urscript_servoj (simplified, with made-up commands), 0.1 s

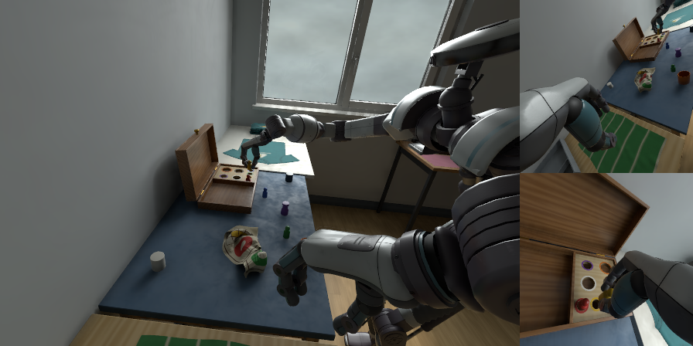R joints 67 61 -41 111 36 -83 67, 732 -411 881, 1 1 -100, 87 -49 0, 16, tips 21 38 153, 30 75 155, 6 74 154. L joints 72 108 -46 120 119 -45 -27, 534 490 1081, 7 -5 -100, -82 57 -8, 50, tips 21 -23 153, 30 -93 154, 6 -93 154. Torso joints 428. Base. Camera 626 728 1401, 4 -90 -44, -99 -8 7
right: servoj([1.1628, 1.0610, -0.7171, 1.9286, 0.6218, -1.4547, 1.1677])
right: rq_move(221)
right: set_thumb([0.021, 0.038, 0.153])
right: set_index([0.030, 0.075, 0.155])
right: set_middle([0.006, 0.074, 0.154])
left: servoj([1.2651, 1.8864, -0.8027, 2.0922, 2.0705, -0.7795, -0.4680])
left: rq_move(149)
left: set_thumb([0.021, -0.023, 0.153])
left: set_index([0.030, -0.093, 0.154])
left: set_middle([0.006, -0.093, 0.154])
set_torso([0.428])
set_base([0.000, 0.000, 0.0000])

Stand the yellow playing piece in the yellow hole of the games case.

right: servoj([1.1241, 1.0588, -0.7301, 1.9102, 0.5837, -1.4139, 1.1886])
right: rq_move(253)
right: set_thumb([0.022, 0.044, 0.152])
right: set_index([0.029, 0.071, 0.153])
right: set_middle([0.006, 0.073, 0.154])
left: servoj([1.2648, 1.8866, -0.8016, 2.0921, 2.0699, -0.7806, -0.4675])
set_base([0.000, 0.000, -0.0005])
